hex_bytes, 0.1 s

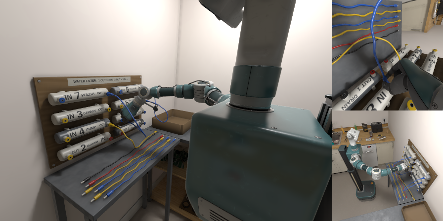R -234 318 879, -49 66 57, -40 41 -82, 2, tips 16 35 124, 16 60 126, 7 45 63, -10 43 56, -22 42 51. Base. Camera 505, 1 27 96, 100 -5 0

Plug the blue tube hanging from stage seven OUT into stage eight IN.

7FA7FF807800800800FFF8008008008008008008007F38027FF7FE80E800800800800800800
